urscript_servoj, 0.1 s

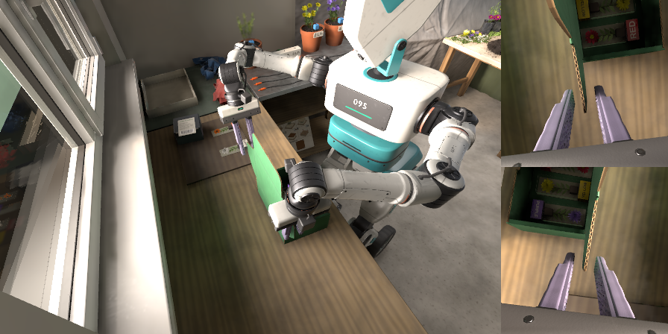R joints 108 56 -87 102 -69 86 -21, 467 -198 171, 12 32 -94, 94 -33 0, 30. L joints 101 17 -78 50 -82 105 -73, 582 129 171, -5 -16 -99, -94 33 -1, 30. Torso joints 208. Base. Camera 848 373 818, -38 -57 -73, -77 63 -10
servoj([1.8874, 0.9703, -1.5269, 1.7875, -1.1999, 1.5007, -0.3676]) # right
rq_move(196) # right
servoj([1.7545, 0.2946, -1.3541, 0.8674, -1.4388, 1.8379, -1.2772]) # left
rq_move(195) # left
set_torso([0.208])
set_base([0.000, 0.000, 0.0000])

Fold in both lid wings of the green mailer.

servoj([1.8732, 0.9724, -1.5307, 1.7994, -1.2112, 1.4835, -0.3638]) # right
servoj([1.7409, 0.3019, -1.3555, 0.8858, -1.4409, 1.8247, -1.2702]) # left
